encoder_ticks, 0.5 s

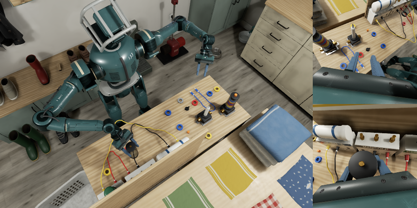R joints 105 58 -117 121 -128 47 61, 510 -195 173, 62 22 -76, 34 -94 0, 57. L joints 113 107 -99 115 -66 73 -39, 366 414 265, 44 -47 -77, -72 -69 1, 35. Torso joints 485. Base. Camera 862 -261 1264, -42 27 -87, 57 82 -1
3237,2708,714,3423,596,2580,2739,57,3336,3269,920,3352,1298,2880,1608,35,485,0,0,2048

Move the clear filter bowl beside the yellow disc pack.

3258,2850,687,3358,684,2523,2555,54,3334,3270,916,3353,1297,2876,1605,35,488,0,0,2048
